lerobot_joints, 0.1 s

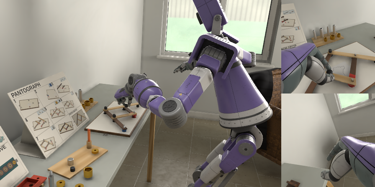R joints -41 56 48 131 11 -45 135, 395 -483 1001, 79 21 -58, 25 -97 0, 19, tips 15 23 124, 15 71 126, 7 44 74, -10 40 66. L joints 41 52 -27 121 48 -60 53, 477 158 934, 0 -47 -89, -100 -1 0, 6, tips 15 -31 125, 16 -59 126, 7 -45 63, -10 -43 56. Torso joints 459. Base. Camera -103 1367 1422, 36 -88 -30, -92 -39 4
{"right_j1.pos": -41.3, "right_j2.pos": 55.6, "right_j3.pos": 47.9, "right_j4.pos": 131.0, "right_j5.pos": 10.6, "right_j6.pos": -45.2, "right_j7.pos": 134.8, "right_grip.pos": 20, "right_thumb_x.pos": 15.1, "right_thumb_y.pos": 23.2, "right_thumb_z.pos": 124.2, "right_index_x.pos": 15.0, "right_index_y.pos": 71.0, "right_index_z.pos": 125.6, "right_middle_x.pos": 6.6, "right_middle_y.pos": 43.7, "right_middle_z.pos": 74.1, "right_ring_x.pos": -9.8, "right_ring_y.pos": 39.8, "right_ring_z.pos": 65.8, "left_j1.pos": 41.0, "left_j2.pos": 52.1, "left_j3.pos": -26.8, "left_j4.pos": 120.9, "left_j5.pos": 48.4, "left_j6.pos": -60.3, "left_j7.pos": 52.8, "left_grip.pos": 6, "left_thumb_x.pos": 15.4, "left_thumb_y.pos": -30.9, "left_thumb_z.pos": 124.7, "left_index_x.pos": 15.7, "left_index_y.pos": -59.1, "left_index_z.pos": 126.0, "left_middle_x.pos": 6.5, "left_middle_y.pos": -44.9, "left_middle_z.pos": 63.1, "left_ring_x.pos": -10.2, "left_ring_y.pos": -42.7, "left_ring_z.pos": 56.1, "t1.pos": 459.4, "forward.pos": 0.0, "left.pos": 0.0, "turn_left.pos": 0.0}

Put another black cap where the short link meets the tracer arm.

{"right_j1.pos": -41.3, "right_j2.pos": 55.5, "right_j3.pos": 48.0, "right_j4.pos": 131.0, "right_j5.pos": 10.6, "right_j6.pos": -45.0, "right_j7.pos": 134.8, "right_grip.pos": 19, "right_thumb_x.pos": 15.0, "right_thumb_y.pos": 23.3, "right_thumb_z.pos": 124.2, "right_index_x.pos": 14.6, "right_index_y.pos": 71.5, "right_index_z.pos": 124.9, "right_middle_x.pos": 6.5, "right_middle_y.pos": 43.5, "right_middle_z.pos": 73.5, "right_ring_x.pos": -9.8, "right_ring_y.pos": 39.8, "right_ring_z.pos": 65.9, "left_j1.pos": 43.1, "left_j2.pos": 46.7, "left_j3.pos": -32.0, "left_j4.pos": 118.2, "left_j5.pos": 47.2, "left_j6.pos": -59.5, "left_j7.pos": 47.8, "left_grip.pos": 0, "left_thumb_x.pos": 15.6, "left_thumb_y.pos": -38.6, "left_thumb_z.pos": 123.1, "left_index_x.pos": 16.6, "left_index_y.pos": -51.0, "left_index_z.pos": 123.8, "left_middle_x.pos": 6.5, "left_middle_y.pos": -44.9, "left_middle_z.pos": 63.5, "left_ring_x.pos": -10.2, "left_ring_y.pos": -42.6, "left_ring_z.pos": 56.8, "t1.pos": 459.4, "forward.pos": 0.1, "left.pos": -0.1, "turn_left.pos": 0.0}
